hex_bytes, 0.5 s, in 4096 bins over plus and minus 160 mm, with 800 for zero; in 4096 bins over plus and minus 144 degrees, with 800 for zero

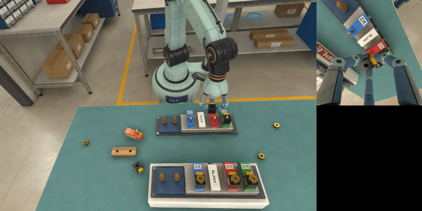R 174 597 495, 2 100 -4, 94 0 35, 31, tips 0 -24 146, 20 12 146, -21 12 146. Base. Camera 758, -6 76 65, 100 8 0

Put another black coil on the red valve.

78E8A590B7FA820794E2780080080080D80180D800800800800800800
